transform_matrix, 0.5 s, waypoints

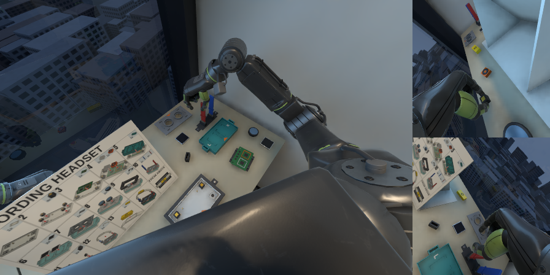R 464 -121 212, 0 -1 -100, 50 87 -1, 15, tips 15 26 124, 15 68 125, 6 43 74, -10 40 66, -22 39 60. L 388 429 45, 3 -4 -100, -48 87 -5, 6, tips 15 -32 124, 16 -61 126, 7 -45 64, -10 -42 58, -21 -41 53. Base. Head -20 58. Camera 88 -21 622, 50 -18 -85, -34 -94 0
right matrix: -0.866 0.500 -0.001 0.464 0.500 0.866 -0.013 -0.121 -0.005 -0.011 -1.000 0.212; gripper: 0.015; thumb: 0.015 0.026 0.124; index: 0.015 0.068 0.125; middle: 0.006 0.043 0.074; ring: -0.010 0.040 0.066; little: -0.022 0.039 0.060
left matrix: -0.876 -0.482 0.027 0.388 -0.482 0.875 -0.040 0.429 -0.004 -0.048 -0.999 0.045; gripper: 0.006; thumb: 0.015 -0.032 0.124; index: 0.016 -0.061 0.126; middle: 0.007 -0.045 0.064; ring: -0.010 -0.042 0.058; little: -0.021 -0.041 0.053
base: 0.000 0.000 0.000
head: -0.347 1.010

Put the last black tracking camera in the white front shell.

right matrix: -0.866 0.500 -0.001 0.463 0.500 0.866 -0.012 -0.121 -0.005 -0.011 -1.000 0.213; index: 0.014 0.067 0.126; little: -0.021 0.039 0.059
left matrix: -0.988 -0.155 0.003 0.385 -0.155 0.987 -0.047 0.425 0.005 -0.047 -0.999 0.240; gripper: 0.000; thumb: 0.016 -0.040 0.122; index: 0.017 -0.055 0.124; ring: -0.010 -0.041 0.059
